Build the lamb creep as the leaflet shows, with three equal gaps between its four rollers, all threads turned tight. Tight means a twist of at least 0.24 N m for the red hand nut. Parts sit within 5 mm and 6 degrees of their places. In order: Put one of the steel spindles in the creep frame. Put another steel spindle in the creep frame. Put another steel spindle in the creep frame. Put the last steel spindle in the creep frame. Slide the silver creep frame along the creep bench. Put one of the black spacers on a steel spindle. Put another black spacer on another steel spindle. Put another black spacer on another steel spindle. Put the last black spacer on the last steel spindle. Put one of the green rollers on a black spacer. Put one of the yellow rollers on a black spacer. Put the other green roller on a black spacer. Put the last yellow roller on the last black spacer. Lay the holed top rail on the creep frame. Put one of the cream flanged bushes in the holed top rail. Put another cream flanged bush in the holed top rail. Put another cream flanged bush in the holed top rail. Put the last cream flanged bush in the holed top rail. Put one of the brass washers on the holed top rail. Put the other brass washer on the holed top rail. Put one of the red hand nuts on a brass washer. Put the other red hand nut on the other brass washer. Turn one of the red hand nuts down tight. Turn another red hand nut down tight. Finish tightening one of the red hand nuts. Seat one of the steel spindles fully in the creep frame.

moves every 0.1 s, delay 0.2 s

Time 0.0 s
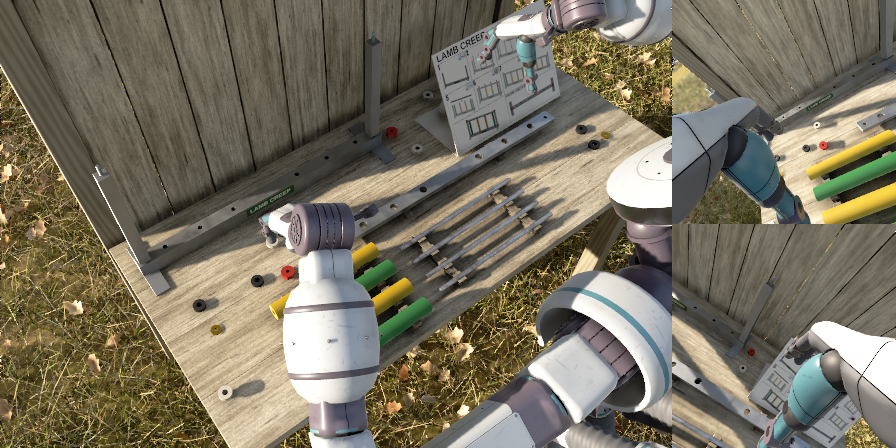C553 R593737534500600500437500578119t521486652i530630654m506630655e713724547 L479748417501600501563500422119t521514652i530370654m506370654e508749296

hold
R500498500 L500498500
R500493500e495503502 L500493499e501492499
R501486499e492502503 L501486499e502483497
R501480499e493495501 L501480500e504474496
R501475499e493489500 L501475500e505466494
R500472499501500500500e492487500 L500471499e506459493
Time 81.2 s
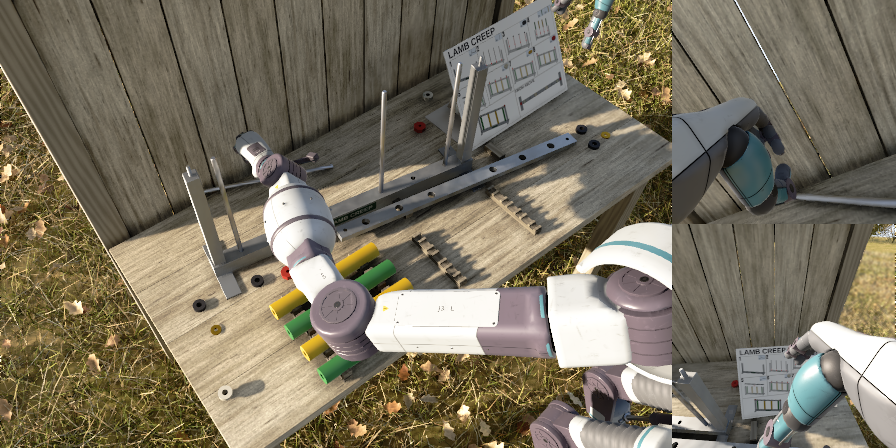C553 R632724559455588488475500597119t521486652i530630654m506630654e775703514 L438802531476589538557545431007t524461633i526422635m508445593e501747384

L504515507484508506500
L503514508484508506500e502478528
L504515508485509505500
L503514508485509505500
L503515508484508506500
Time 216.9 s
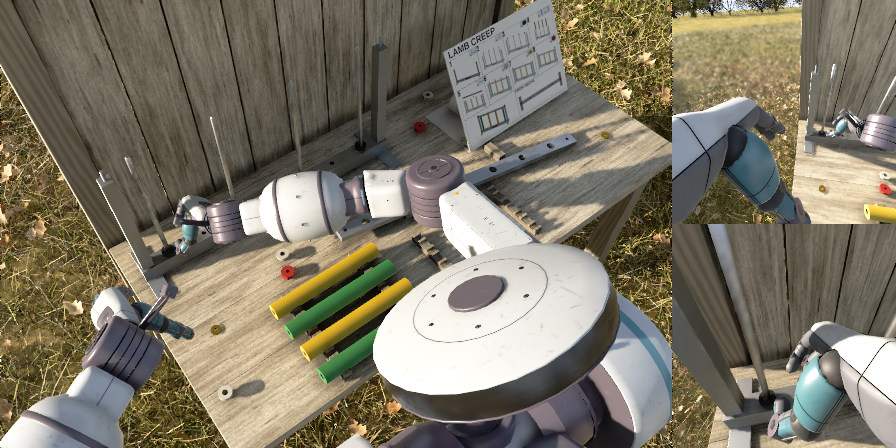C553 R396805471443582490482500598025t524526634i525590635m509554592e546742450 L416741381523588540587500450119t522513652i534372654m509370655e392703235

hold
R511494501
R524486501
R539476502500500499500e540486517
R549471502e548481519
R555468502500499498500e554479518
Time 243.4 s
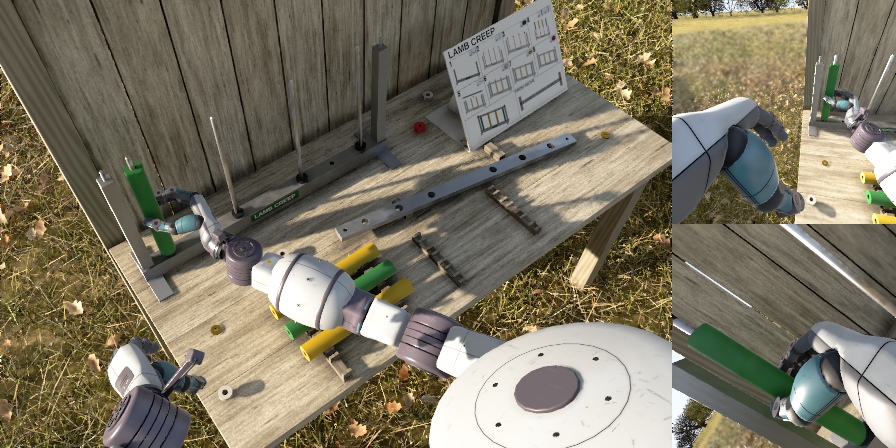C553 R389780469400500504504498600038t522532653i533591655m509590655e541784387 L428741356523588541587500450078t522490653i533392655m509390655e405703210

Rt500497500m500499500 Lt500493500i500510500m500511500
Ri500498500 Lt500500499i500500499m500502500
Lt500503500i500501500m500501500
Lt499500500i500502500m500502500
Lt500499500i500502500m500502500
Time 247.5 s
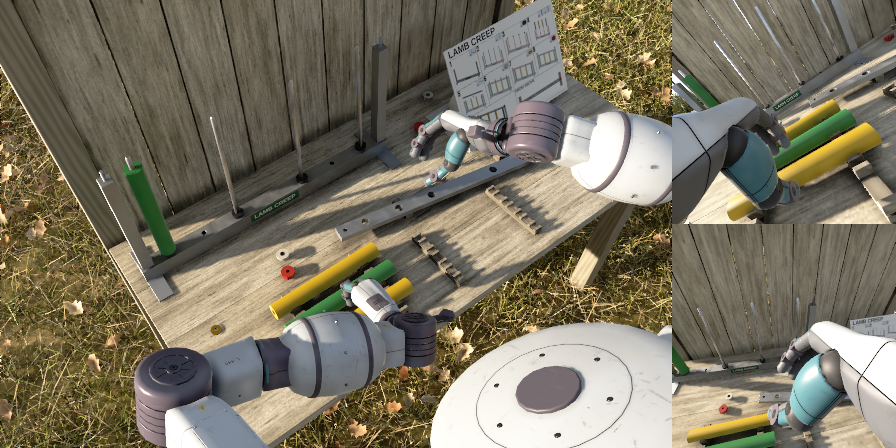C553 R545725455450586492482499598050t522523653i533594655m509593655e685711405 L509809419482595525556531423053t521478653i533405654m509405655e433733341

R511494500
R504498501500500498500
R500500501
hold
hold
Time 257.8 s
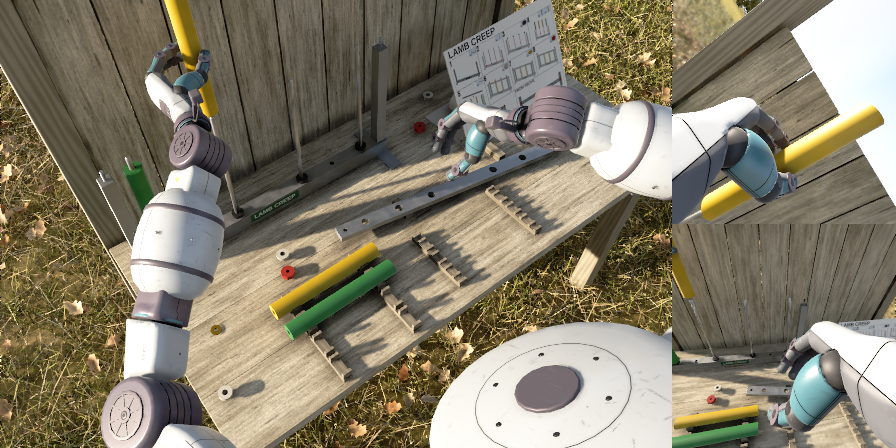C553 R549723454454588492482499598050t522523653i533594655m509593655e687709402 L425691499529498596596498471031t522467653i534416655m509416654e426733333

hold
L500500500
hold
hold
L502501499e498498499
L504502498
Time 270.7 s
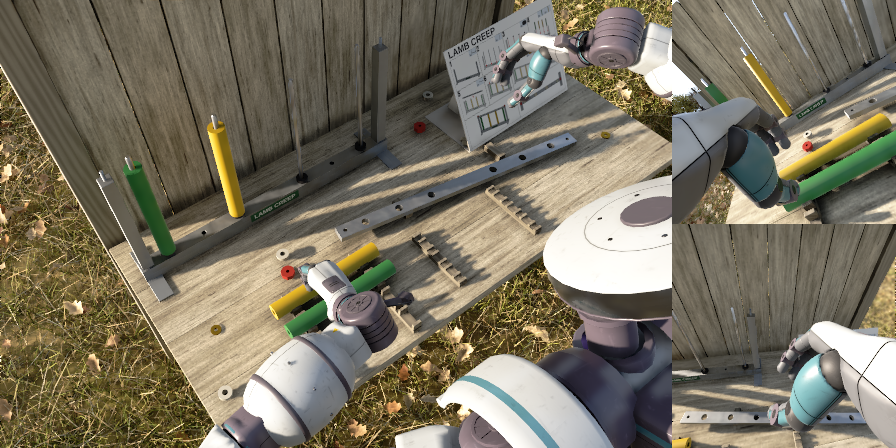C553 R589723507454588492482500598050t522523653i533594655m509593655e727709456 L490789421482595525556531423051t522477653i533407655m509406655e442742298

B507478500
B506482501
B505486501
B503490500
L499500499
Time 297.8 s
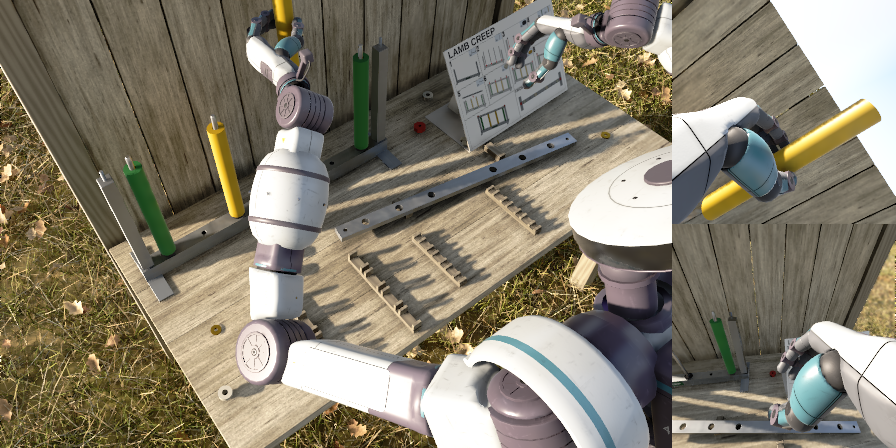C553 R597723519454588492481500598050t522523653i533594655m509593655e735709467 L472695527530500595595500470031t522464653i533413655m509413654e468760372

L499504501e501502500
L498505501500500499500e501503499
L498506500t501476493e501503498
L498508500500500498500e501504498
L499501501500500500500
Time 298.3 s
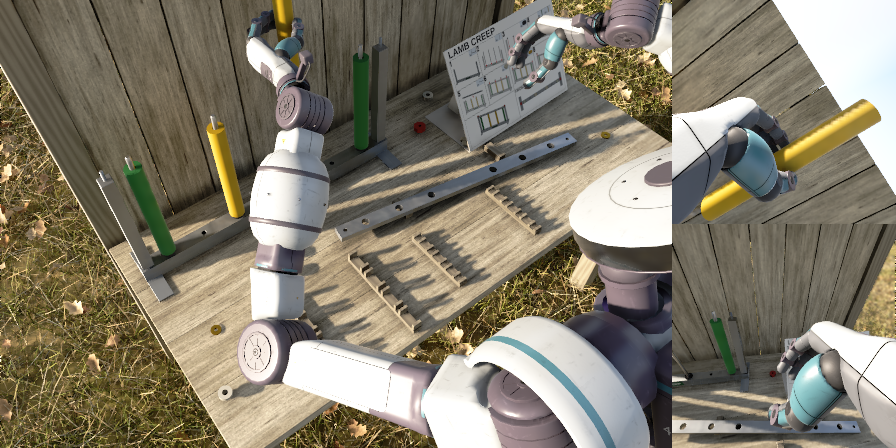C553 R597723518454588492481499598050t522523653i533594655m509593655e735709467 L472695527530499595595500470031t523464653i533412655m509413654e469761372

L500501503499500500500
hold
hold
hold
hold
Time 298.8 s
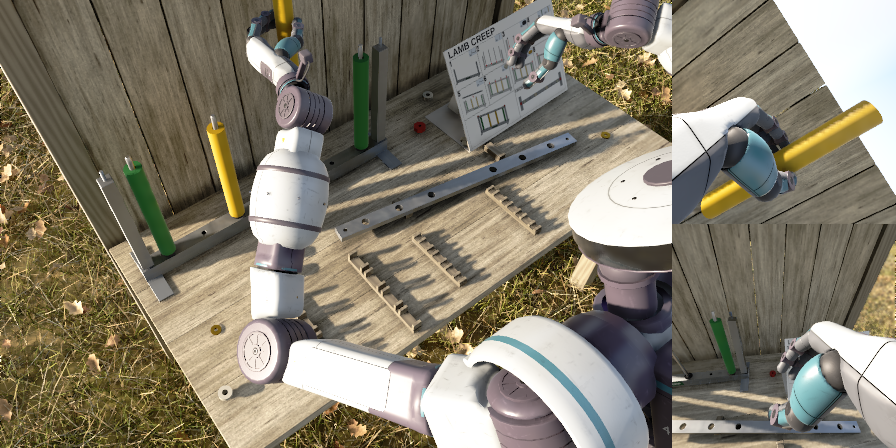C553 R597723518454588492481500598050t522523653i533594655m509593655e735709467 L472695528530499595595500470031t522465653i533413654m509413654e469760373

L499495500500499498500
L496489499500499497500
L491488501
L486491502
L487496503
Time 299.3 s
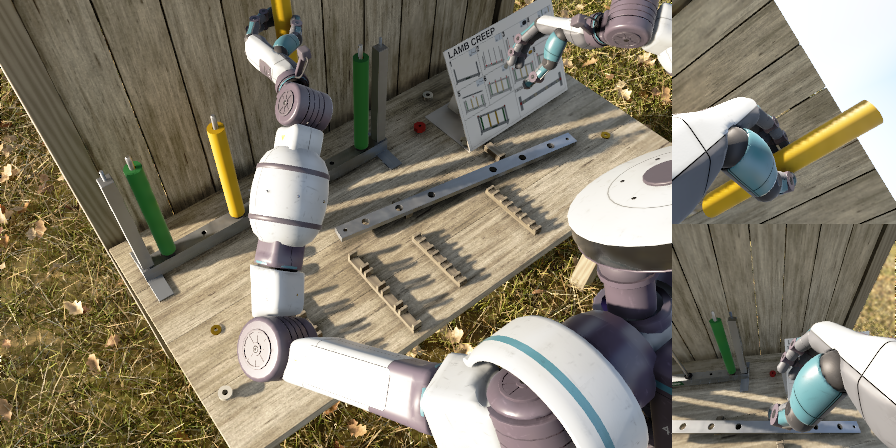C553 R597723519454588492481500598050t522523653i533594655m509593655e735709467 L469692528529498596596497471031t521465653i532413654m509413654e469759374

L490499502
L495501501
hold
hold
L500499500
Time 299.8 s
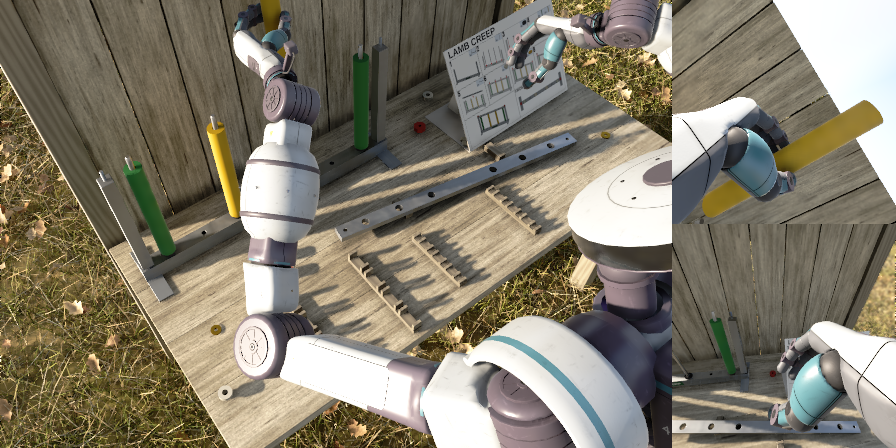C553 R597723519454588492481500598050t522523653i533594655m509593655e735709467 L466691529529498596596497471031t521465653i532413654m509413654e468757374

L500499500
L502500499
L503501498
L504502498
L504501497
L504502497
L504502497
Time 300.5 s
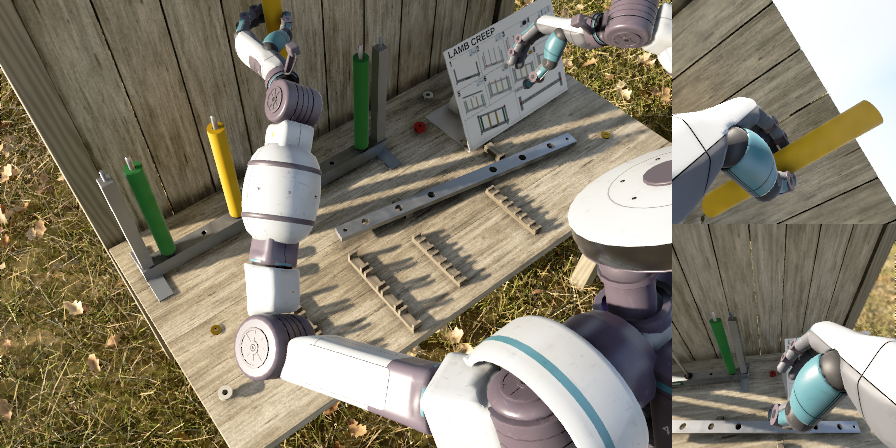C553 R597723519454588492481500598050t522523653i533594655m509593655e735709467 L467692528529498596596498471031t521465653i532413654m509413654e468758373

L504502498e499501498
L504501498e499500498
L504501497e500501498
L504501497e501502498
L503501497e500502499
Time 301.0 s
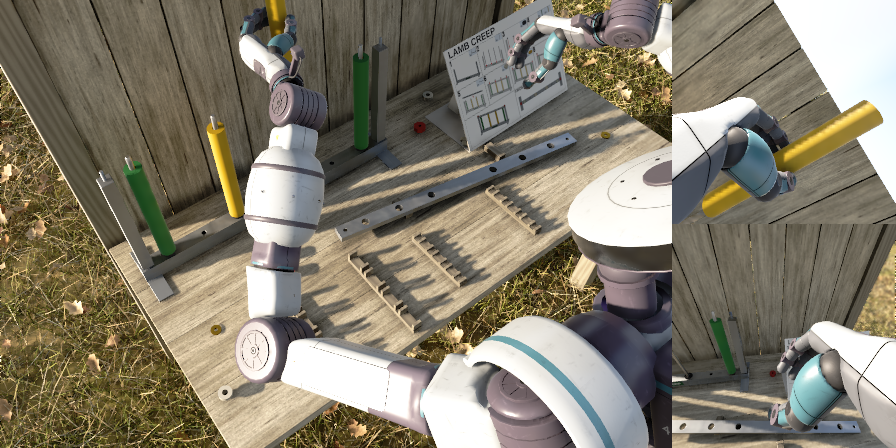C553 R597723519454588492481500598050t522523653i533594655m509593655e735709467 L469693527529498596596497471031t521465653i532413654m509413654e468759372

L503501498e500502499
L502502499e501502500
L501501501e501501500
L500503502e501501501
L500504503e501501501
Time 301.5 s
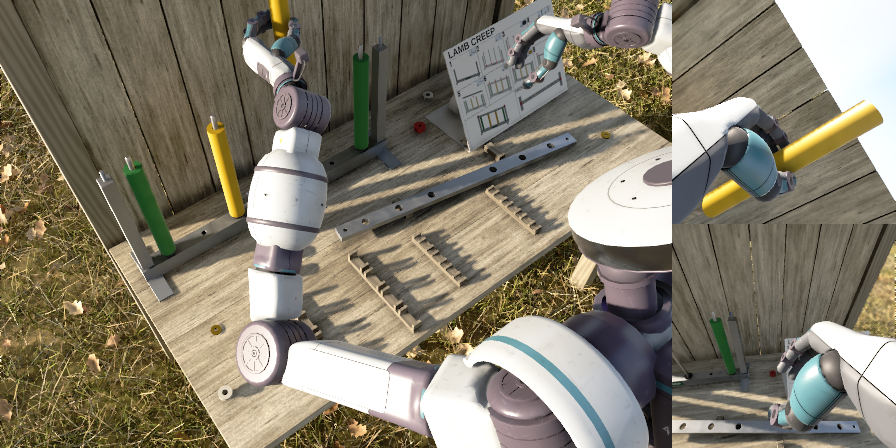C553 R597723519454588492481499598050t522523653i533594655m509593655e735709467 L470694526529498596596498471031t521465653i532413654m509413654e469760372

L500504503e502502501
L500504502e502502501
L500504501e501502500
L501503500e500501500
L501503500500500501500
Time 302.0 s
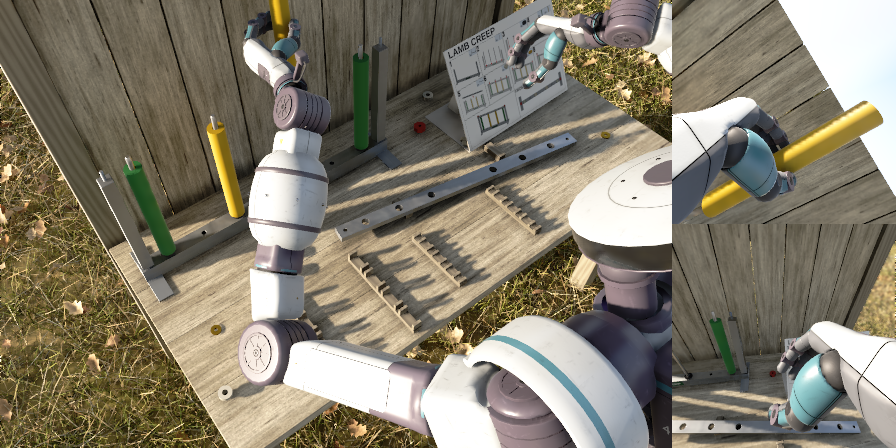C553 R597723519454588492481500598050t522523653i533594655m509593655e735709467 L470695527529498596596498471031t521465653i532413654m509413654e469761372

L502503500
L502503499499500501500
L502502499
hold
L500501500
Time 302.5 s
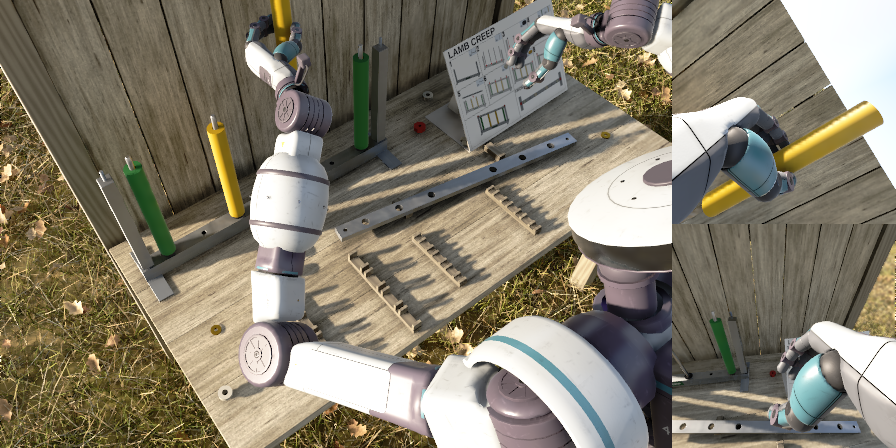C553 R597723519454588492481500598050t522523653i533594655m509593655e735709467 L471697527529499596596498471031t521465653i532413654m509413654e469762372

L500500500
hold
L500501500
L500510500
L500522500500500501500
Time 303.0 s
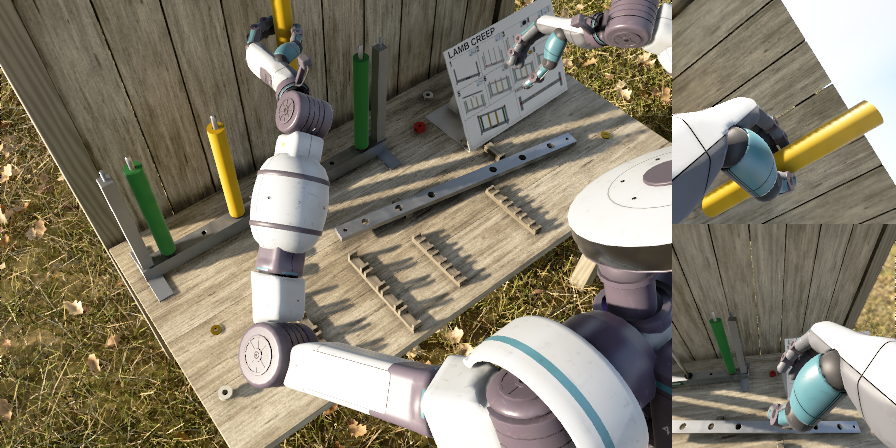C553 R597723519454588492481500598050t522523653i533594655m509593655e735709467 L471698527529499596596498471031t521465653i532413654m509413654e469762372

L500537500e508521489
L500548500e511526486
L500555500e514530486
L500555500e516530487
L500555500e517529488
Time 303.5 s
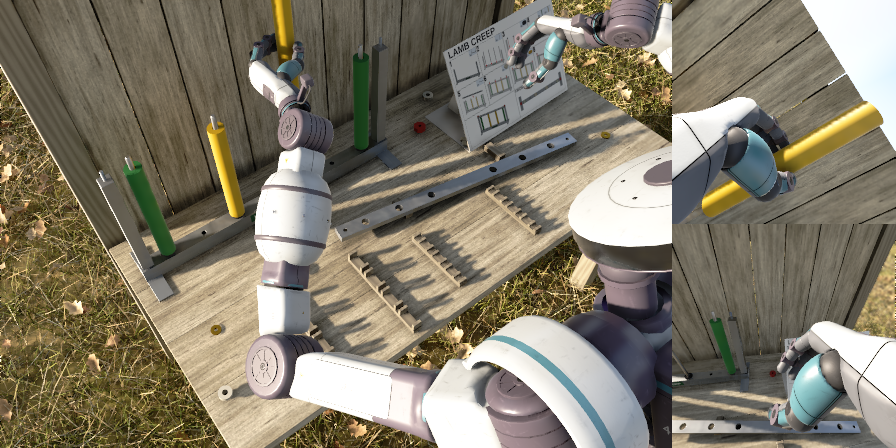C553 R597723519454588492481500598050t522523653i533594655m509593655e735709467 L471715527529500596596499471031t521465653i532413654m509413654e474773366

L500553500e518528488
L500555500e519527489
L500554500e521526490
L500554500501500501500e523526492
L500554500e525526493
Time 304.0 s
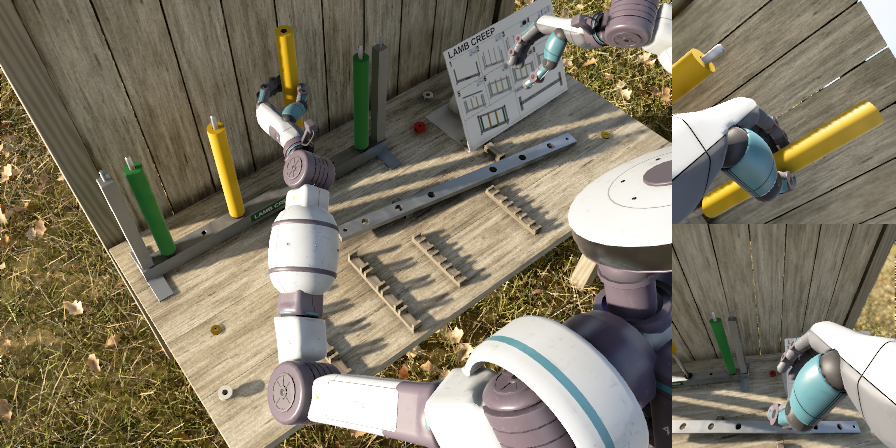C553 R597723519454588492481499598050t522523653i533594655m509593655e735709467 L470746528530500596596499470031t521465653i532413654m509413654e483787360

L500554500e526525495
L501552501e527523497
L500544500
L500532500
L500518500500499500500
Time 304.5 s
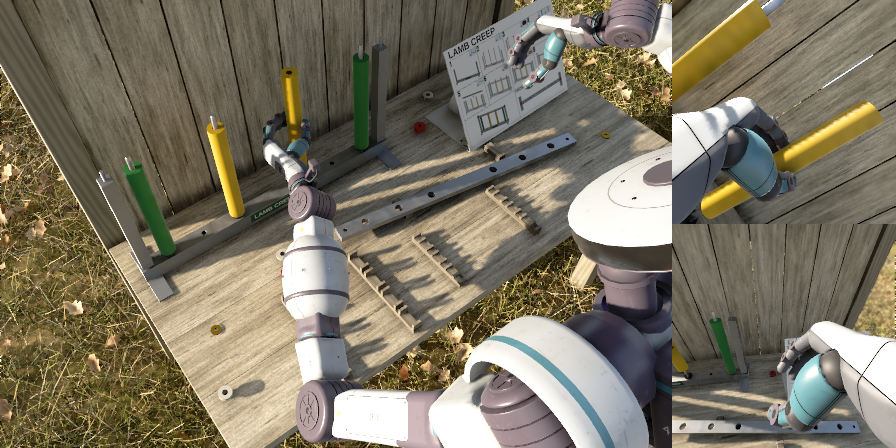C553 R597723519454588492481500598050t522523653i533594655m509593655e735709467 L470771528530499595595500470031t521465653i532413654m509413654e496799358

L501509500
L500503500i500514497m499511496
hold
hold
hold
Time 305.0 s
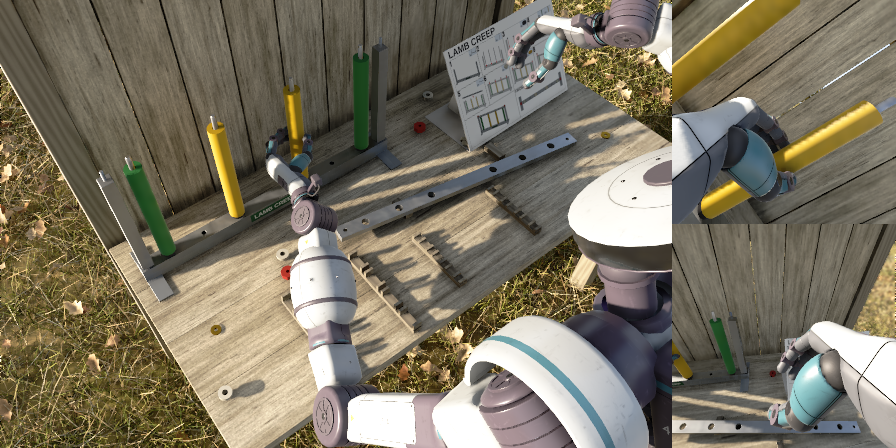C553 R597723519454588492481500598050t522523653i533594655m509593655e735709467 L470778528529499596596500471031t521465653i533413655m508413654e500802358

R504512504501499498500t500498500i500502500m500502500 L500500500t501488497i499507499m500506499
R509525509501498496500 Lt500499500i499500500m500501500
R515541516501496494500i500501500 Lt500501500i500499500m500499500
R519551520502495493500 L500499500
R520557522503494492500 Lt500500499i501499500m500499500
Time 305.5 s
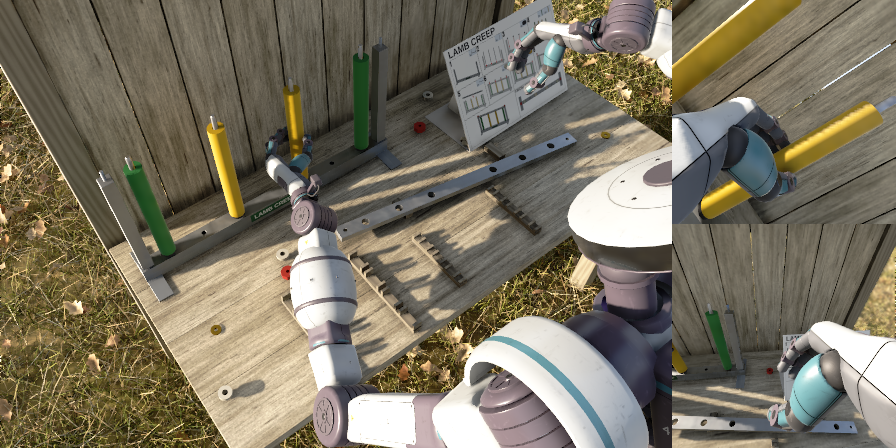C553 R600733522459591491478499598054t522521653i533595655m509595655e737709465 L470778528529499596596500471035t521467653i533412655m509412654e500802358

R520557522503494492500 L500500498i500499500m500499500
R520557522503495491500 L497500490t500505500i500495500m500495500
R521558522503495491500 L494500480t501513501i500491500m500491500
R520558521503494492500 L490500470i500493500
R520558521504494492500 L490500465t500508500i500497500m500496500
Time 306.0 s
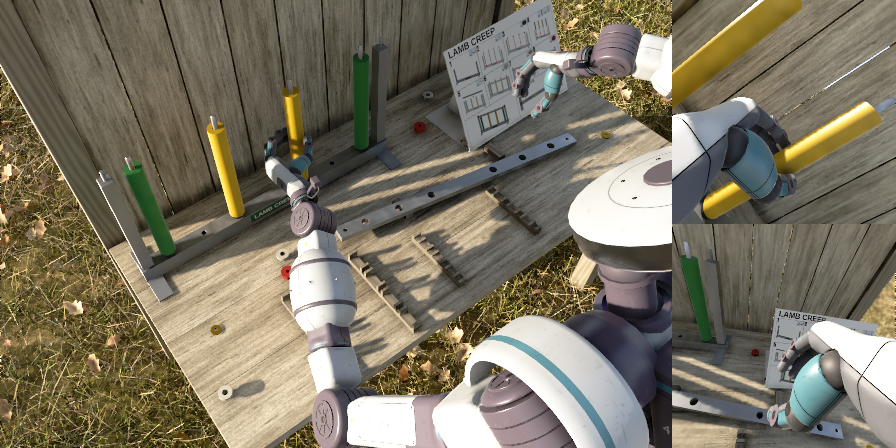C553 R612766535475597492467499594054t522521653i533595655m509595655e739710462 L469778523529499596596500471050t521475653i533405655m509405654e499802354

R520557521504495491500 L492501466498501502500t500502500i500501500m500501500e478495463
R520557521503495491500 L497501472496503504500
R519558522503495491500 L509502481491506508500
R518558521503495492500e491515508 L521505490486508512500
R514550516503496494500 L527507494482509515500
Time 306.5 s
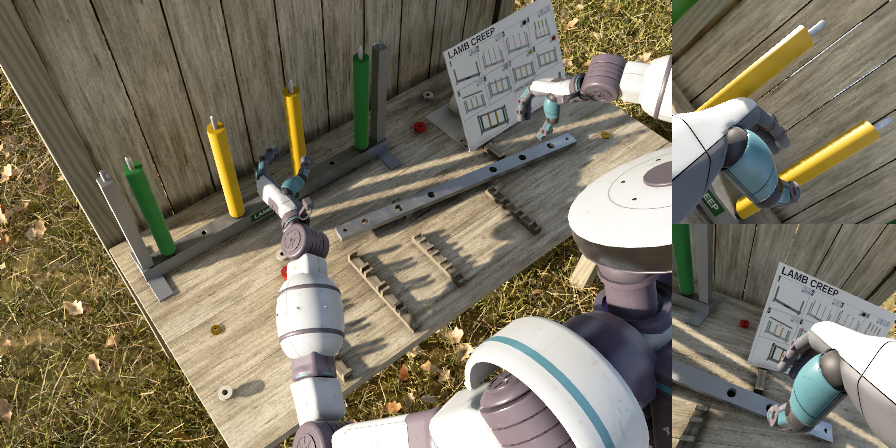C553 R622794545489599496458500591054t522521653i533595655m509595655e736717465 L468779509532507595595504468055t522479653i533404655m509404654e487798337

R509540510502498496500 L528508495481510516500
R505529503501499498500 L528507495481510516500e455444502
R501520501 L528508495481510515500e462446508
R501509501 L529507496481510515500e468449513
R500504500 L530508496481510516500e475454518
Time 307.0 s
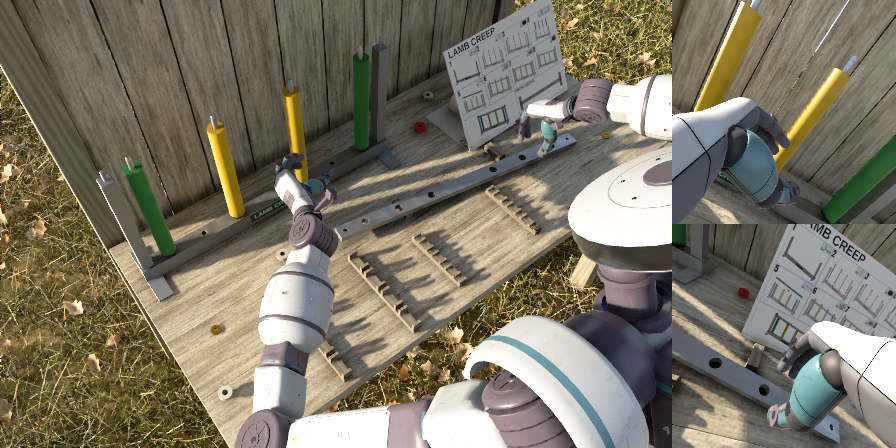C553 R627814550496600498454500589054t522521653i533595655m509595655e733723467 L484786505538548579585516449055t522479653i533404655m509404654e465774335

L530507497481510516500e480458523
L531507497481510516500e486462527
L530508497481510515500
L531507497481510515500
L531509497481510515500
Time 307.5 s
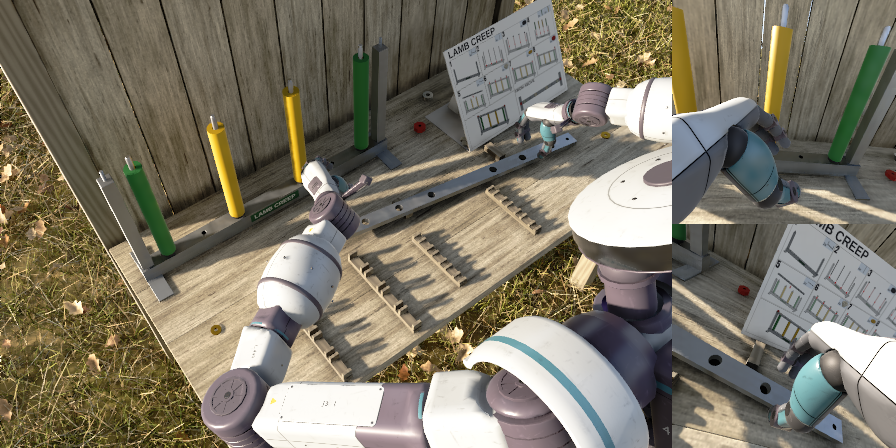C553 R626814550496600498454500589054t522521653i533595655m509595655e733723467 L499792502531580552570518431055t522479653i533405655m509404654e456755346

L531508498481510516500e502474540
L532508498481509516500e506475543
L532508498481509515500e510477545
L532509498481509515500e514480545
L531511498482509515500e517483545
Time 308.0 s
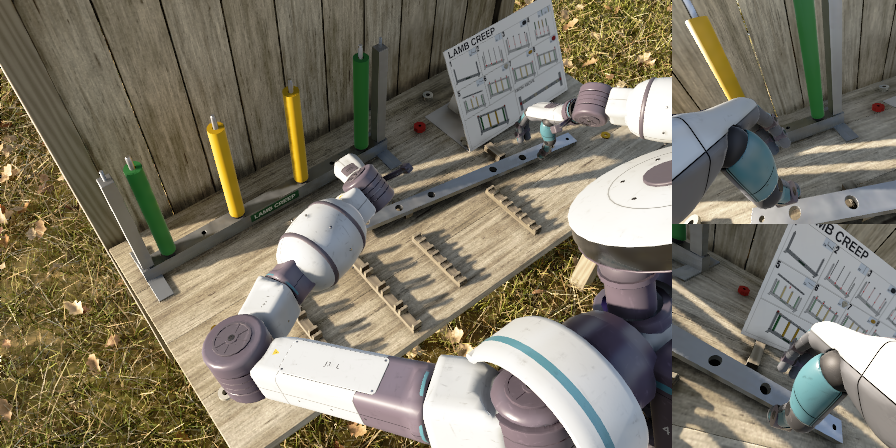C553 R626814550496600498455500589054t522521653i533595655m509595655e733723467 L513797499514597522555510417055t522479653i533405655m509404654e458743366

L525516498486507512500e517490537
L518521498490505509500
L509521499494503505500
L504516500
L500509500
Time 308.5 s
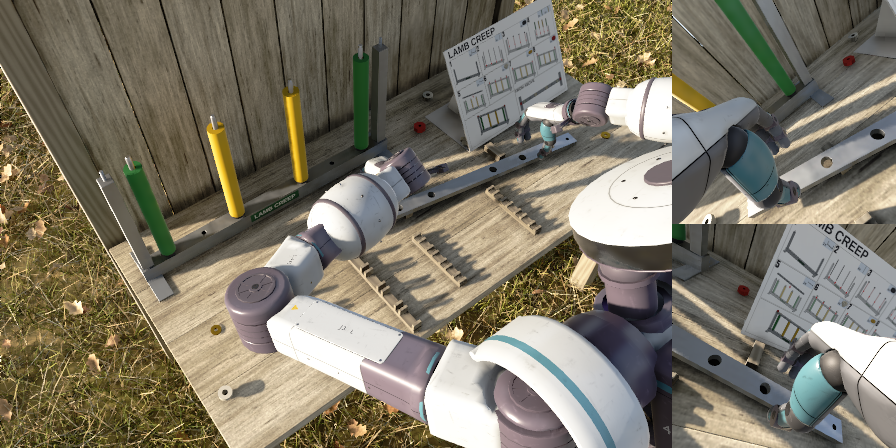C553 R627814550496600498455500589054t522521653i533595655m509595655e733723467 L523807497496600498544500410055t522479653i533405655m509404654e465740383

L500504500
hold
hold
R500509501 L500509501
R499518502 L499518501e503507500
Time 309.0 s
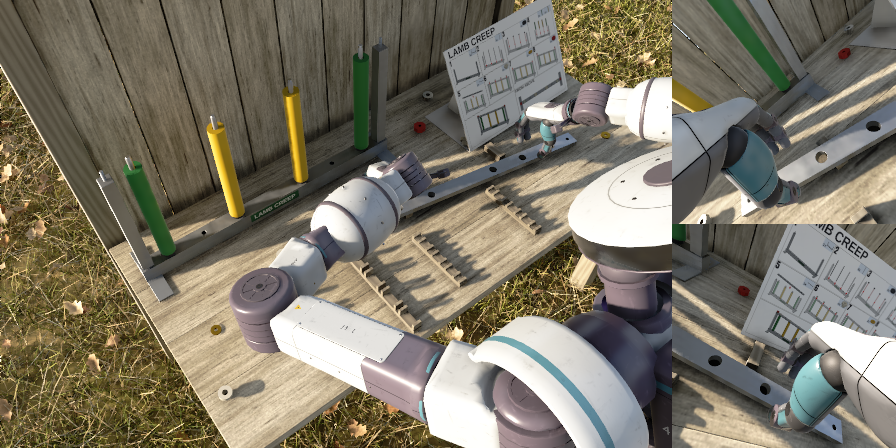C553 R627814550496600498455500589054t522521653i533595655m509595655e733723467 L523808497496600498544500410055t522479653i533405655m509404654e466741383

R498525502500499499500 L499526501500499500500e504511500
R499525503 L500525502e504511500
R500521502 L500522500
R499513502 L500513501
R500506501 L500506500
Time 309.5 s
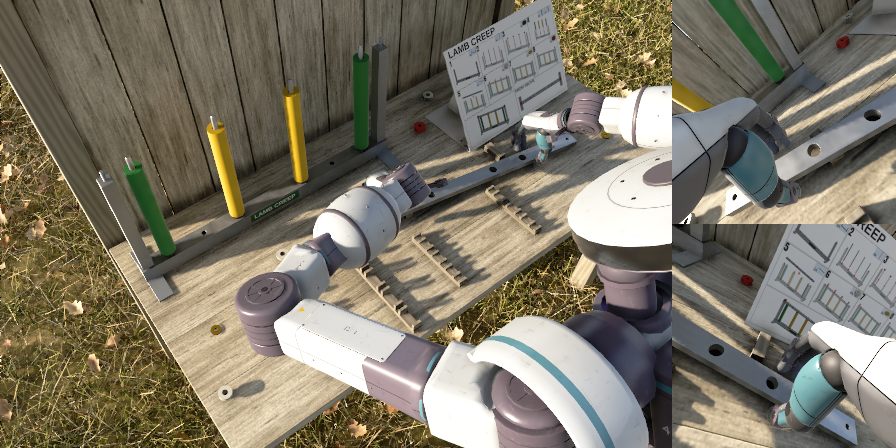C553 R626825551497600498454501589054t522521653i533595655m509595655e730728469 L523819498496600498545500411055t522479653i533405655m509404654e468746383

hold
hold
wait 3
L500501500
hold
hold
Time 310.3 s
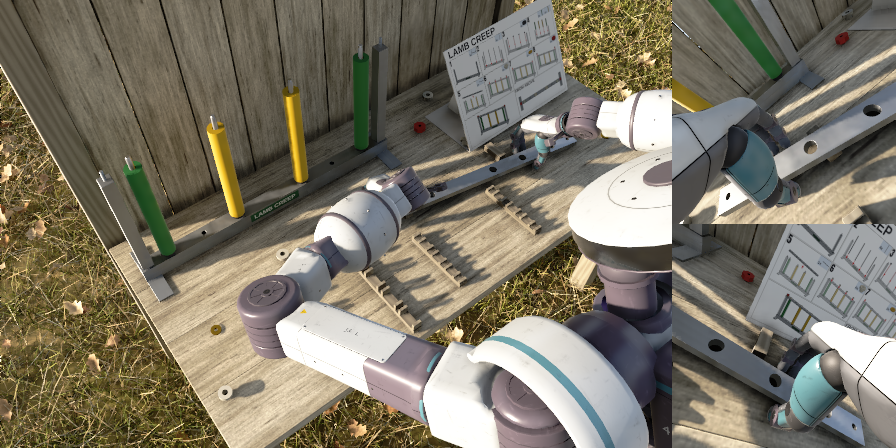C553 R626826552497600498454500589054t522521653i533595655m509595655e729729469 L523821498496600498545500411055t522479653i533405655m509404654e468747383

hold
Rt500504500i500496500m500496500 Lt500496500i500504500m500503500
Rt500505500i500495500m500495500 Lt500495500i500506500m500505500
Rt500505500i500495500m500495500 Lt500495500
Rt500505500i500495500m500495500 Lt500495500i500506500m500505500
Rt500504500i500495500m500495500 Lt500496500i500506500m500505500
Rt500504500i500495500m500495500 Lt500496500i500506500m501505500
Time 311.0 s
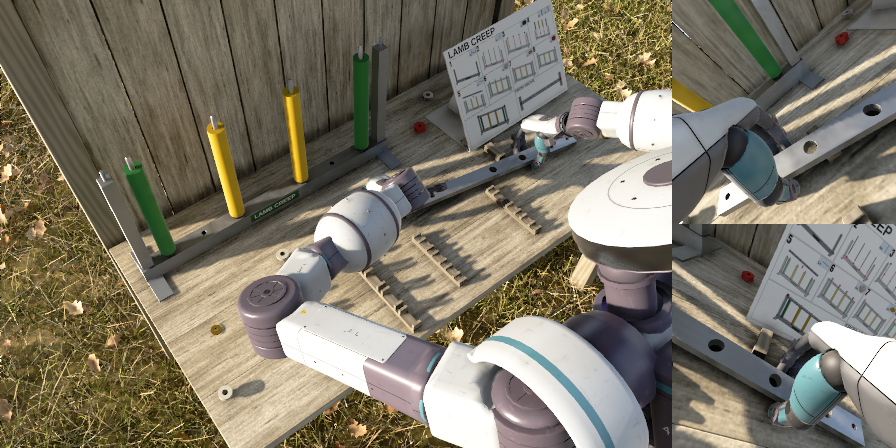C553 R626826552497600498454500589043t522526653i533589655m509590655e729729469 L523821498496600498545500411044t522474653i533411655m509409654e468747383

Rt500504500i500500499m500500499 Lt500496500i500501500m501505500
Rt500501500i500502500m500501500 Lt499500500m500505500
Rt500512497i500493498m500494498 Lt500494499i500505499m500502499
Rt502524493i499485497m499486496 Lt501480495i499512497m499508497
Rt503534489i498481496m499481494 Lt503468490i498518495m499513494
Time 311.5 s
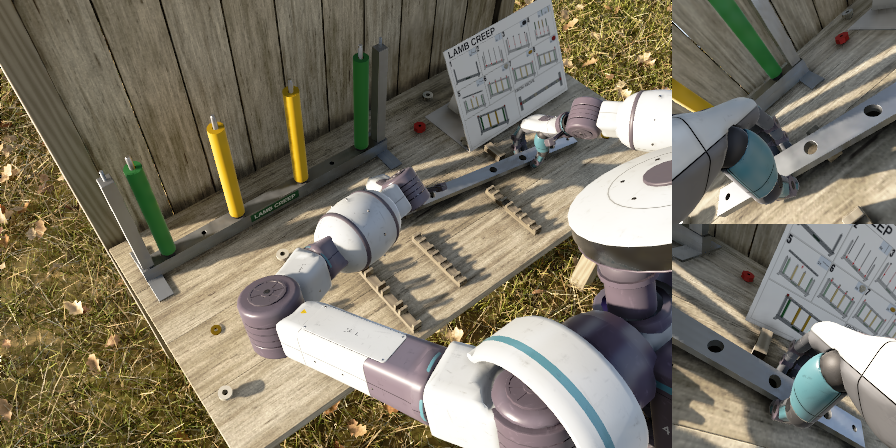C553 R626826551497600498454500589039t522529654i533588655m509588655e729729469 L523821498496600499545500411038t522472654i534413655m509414655e468747383

Ri498482496m499483494 Lt503464488i498519494m499515494
R500496500m499483494 L499496500m499516494
R500489500i498483495 L499489500
R499479500t503534489 L499479500
R498469499 L498470499e493483499
R492459497 L493460495e489478496
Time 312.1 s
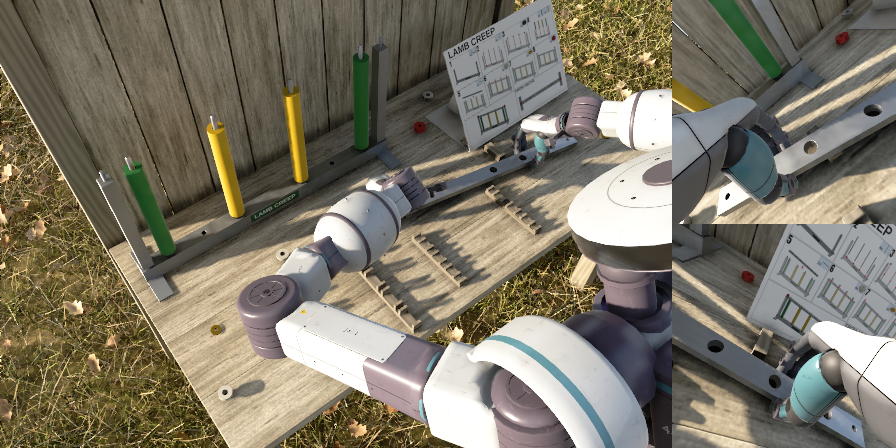C553 R626823552497600498454500589034t522531653i533585655m509585654e730728469 L523818498496600498545500411034t522469653i534416655m509415654e468746383

R483452494 L484452492500499500500e484474489
R474450492501499500500 L476452487500499499500e481474482
R466454489 L468455484500499499500e479474476
R462459487500498499500 L464461481500499499500e479477472
R459461486 L462464481500498500500e480479470
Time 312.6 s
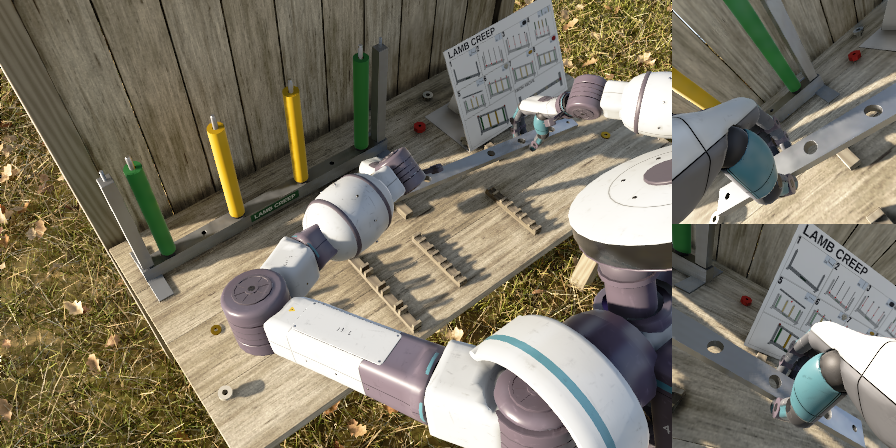C553 R616801548496600499453499588034t521531653i533585654m509585654e730724470 L514797493497600499546501411034t522469653i534416655m509415654e460734376

R458463486500498500500 L461465481500498500500e481479468
R457463486500498500500 L460465480e483479468
R457463486500498499500 L460464480500499499500e484479467
R458463486 L461465479500498499500e486481467
R458463486501498500500 L461465480e488481468
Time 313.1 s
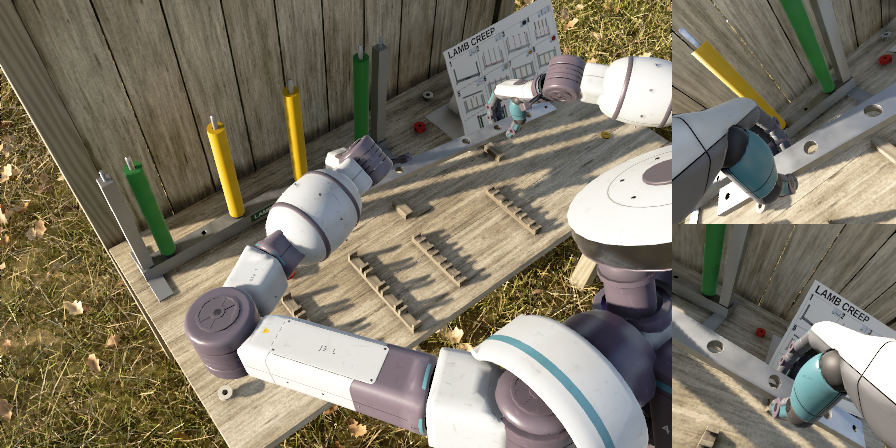C553 R597785542497600499451500587034t521531653i533585654m509585654e718729478 L496781484497600499548501412034t522469653i534416655m509415654e450724359

R458463486501498500500 L461465480500498500500e490482470
R458464486 L461465480e491482470
R458464486500498499500 L461465479500499500500e492484469
R457463486 L460464480500498500500e493485469
R457464486500498500500 L460466480500498499500e495485472
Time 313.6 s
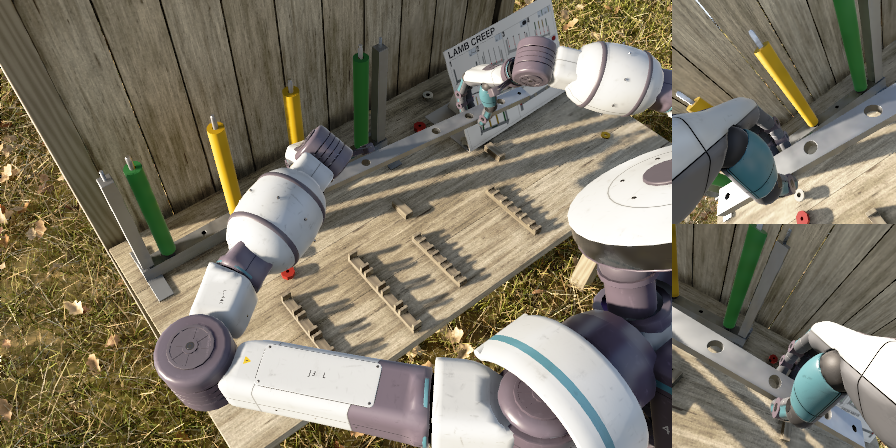C553 R573765534498600499448500585034t522531653i533585654m509585654e700732488 L474762473498600500551501414034t522469653i534415655m509415654e445715342

R457464488 L460466483e496485475
R456465490501498500500 L459467485500499500500e497486478
R454467493 L458469488500498500500e498488482
R452468496501499499500 L455469491e499489487
R452470499500499499500 L455472494500499500500e499491490
